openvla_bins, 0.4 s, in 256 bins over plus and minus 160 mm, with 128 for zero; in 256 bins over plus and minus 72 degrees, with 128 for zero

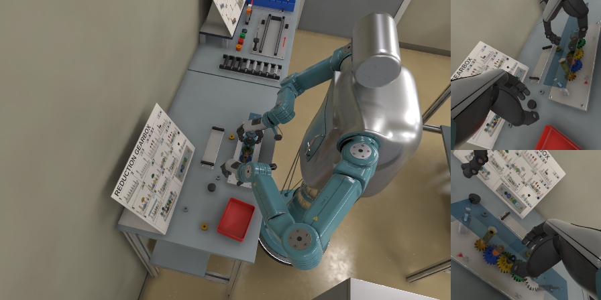R 104 -43 1326, -5 56 83, -97 -22 9, 49, tips 15 14 125, 22 78 126, 4 78 125. L 32 108 1189, -6 56 82, 67 63 -39, 40, tips 15 -19 124, 21 -75 125, 4 -74 125. Base. Camera 1180, 5 -56 -82

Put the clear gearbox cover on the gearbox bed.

128 130 131 129 128 128 91 128 128 128 128 128 128 128 128 128 128 128 128 128 128 128 107 128 128 128 128 128 128 128 128 128 128 128 128
